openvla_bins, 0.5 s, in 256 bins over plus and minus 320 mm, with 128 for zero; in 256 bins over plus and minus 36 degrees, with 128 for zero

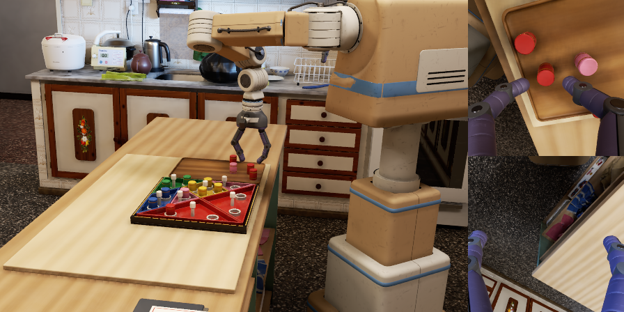R 356 -325 1855, -2 95 31, -89 12 -45, 126, tips 0 -74 146, 0 74 147. L 50 6 1676, -2 95 31, -94 -12 31, 36, tips 0 27 146, 0 -26 147. Base. Camera 1430, 3 -95 -31

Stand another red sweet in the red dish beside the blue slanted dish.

128 128 128 128 128 128 255 128 128 128 128 128 128 128 133 129 128 128 128 51 128 126 128 128 130 128 128 128 128
